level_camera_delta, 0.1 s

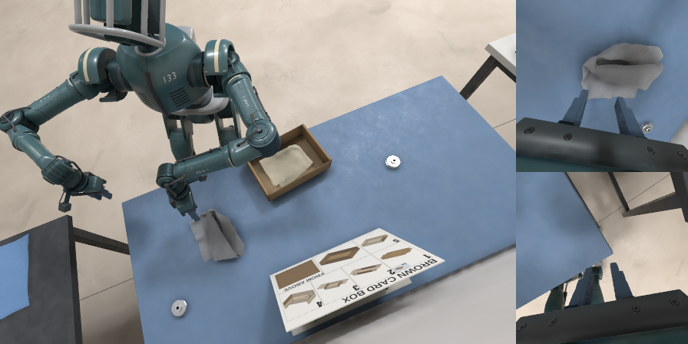R -654 844 326, 0 100 0, -100 0 -4, 28. L -324 887 268, 10 96 -25, 37 -27 -89, 45. Base. Camera 1776, -10 90 42, 99 11 0

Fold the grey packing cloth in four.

R500500500 L501498479507500503500 B500500500
